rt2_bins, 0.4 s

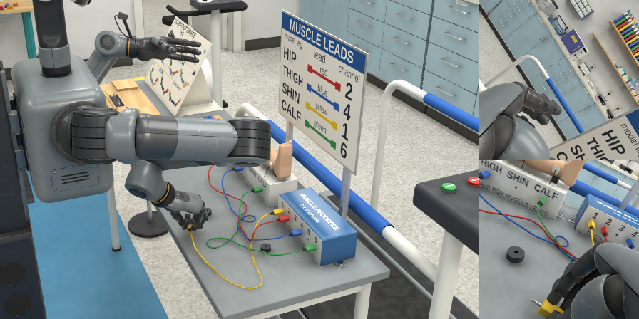R 327 -17 36, 9 21 -97, 99 -12 6, 6, tips 17 37 123, 25 60 124, 6 59 124, -13 41 57. L 441 330 390, 60 -80 -2, -78 -59 21, 96, tips 17 13 122, 29 -106 123, 6 -107 125, -18 -107 121. Base. Camera -83 -1361 941, 34 82 -46, 93 -38 0

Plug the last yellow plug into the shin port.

0 141 142 157 158 131 86 255 128 128 128 128 128 128 128 128 128 128 128 128 128 128 128 128 128 128 0 128 128 128 128 128 128 128 128 128 128 128 128 128 128 128
